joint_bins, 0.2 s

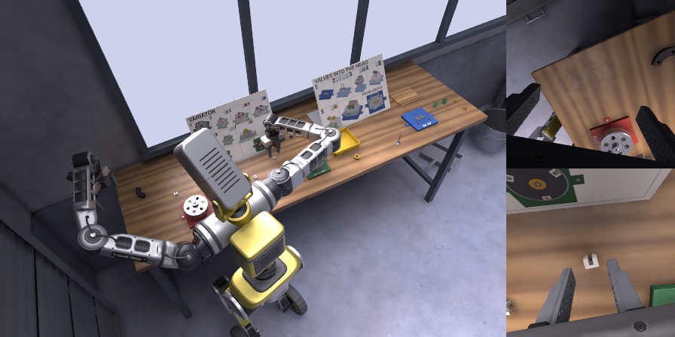R joints 79 91 -83 111 -91 87 29, 339 -441 49, -1 0 -100, -16 -99 0, 37. L joints 131 46 -113 77 -65 104 -114, 471 308 286, 0 0 -100, 61 -80 0, 110. Torso joints 344. Base. Camera -576 327 1371, 53 -36 -77, -65 -75 -9

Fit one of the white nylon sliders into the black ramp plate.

127 128 128 128 128 127 128 87 128 128 128 128 128 128 128 255 128 128 128 128
